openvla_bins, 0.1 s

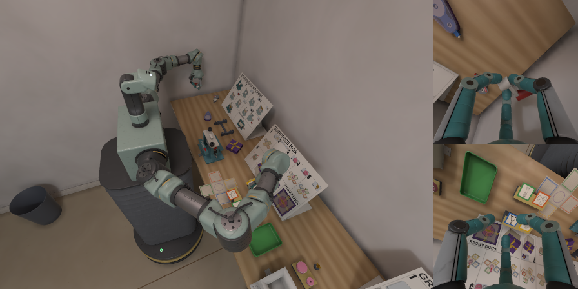R 195 217 871, -4 67 74, -29 -72 63, 44, tips 0 -30 146, 26 15 147, -26 15 147. L -147 -445 1540, -5 66 75, -100 -1 -5, 17, tips 0 14 145, 14 -8 145, -17 -8 146. Base. Camera 1008, 4 -66 -75

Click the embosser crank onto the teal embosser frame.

128 128 128 128 128 128 79 128 128 128 128 128 128 128 128 128 131 126 112 127 139 141 4 128 128 128 128 128 128 128 128 128 128 128 128
